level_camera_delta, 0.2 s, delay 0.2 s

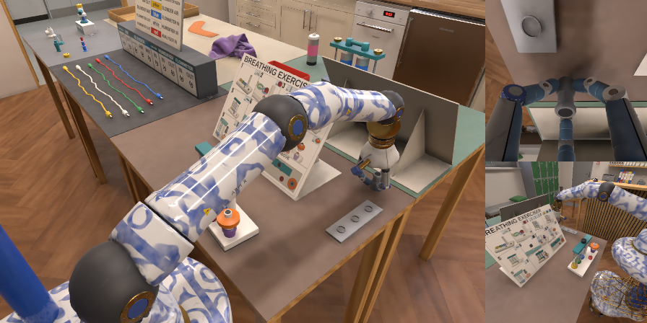R 344 620 692, 15 98 11, -14 -9 99, 20, tips 0 -19 146, 16 9 146, -15 9 146. Base. Camera 658, -2 61 79, 100 3 0

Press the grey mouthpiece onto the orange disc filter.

R441478448500510500485t500512494i485491491m514491492 B500500500
